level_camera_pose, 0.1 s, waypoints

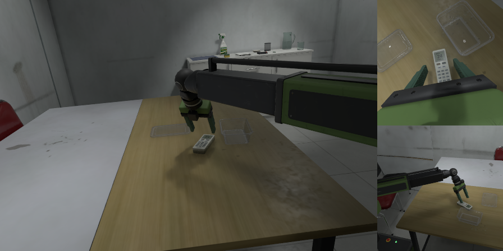R 25 379 925, 18 87 45, 93 0 -37, 78. Camera 459, -3 36 93, 100 8 0
R506595481518587545593500463078

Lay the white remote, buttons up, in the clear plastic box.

R506605481518587545593500463078
